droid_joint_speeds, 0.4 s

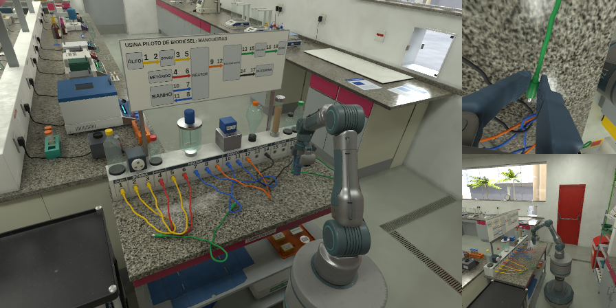R joints 14 28 100 4 61 -89, 526 -113 71, -14 9 -99, -94 29 16, 16. Torso joints 97. Base. Camera -477 642 962, 78 -30 -55, -34 -94 4

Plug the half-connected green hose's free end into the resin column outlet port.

[0.05, 0.13, -0.40, 0.04, 0.05, 1.06, 1.00, 0.000, 0.000, 0.000, 0.000]
